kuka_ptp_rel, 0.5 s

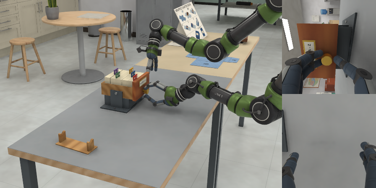R joints 31 39 68 42 -112 82, 632 -465 72, 8 -2 -100, -18 -98 0, 126, tips 0 -79 143, 12 78 145, -12 77 145. L joints -46 16 79 -30 -53 34, 630 -200 70, 94 -33 0, 3 7 -100, 23, tips 0 19 145, 12 -22 146, -12 -21 146. Torso joints 558. Base. Camera 537 1354 691, 7 -92 -37, -100 -8 0

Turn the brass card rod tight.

R: PTP_REL {A1 0.03, A2 0.01, A3 -0.06, A4 0.01, A5 0.01, A6 -0.04}
L: PTP_REL {A1 5.17, A2 -2.46, A3 -1.87, A4 53.65, A5 20.94, A6 -10.20}
L: GRIP(22.4)
L: SET_index({index_x 0.0, index_y 1.4, index_z -0.5})
